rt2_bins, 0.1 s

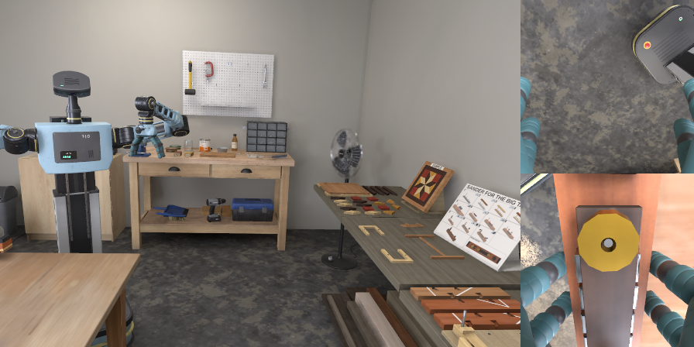R 216 -462 43, 0 0 -100, 86 -50 0, 51, tips 19 -33 130, 19 34 131, -19 34 131, -19 -33 131. L 389 244 386, 0 0 -100, -65 -76 0, 112, tips 18 66 131, 19 -66 131, -19 -66 131, -19 66 131. Base. Camera 1988 -200 660, -82 54 -21, 54 84 4

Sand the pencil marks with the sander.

0 128 128 126 128 128 128 172 128 128 128 128 128 128 128 128 128 128 128 128 128 128 128 128 128 128 1 128 128 128 128 128 128 128 128 128 128 128 128 128 128 128
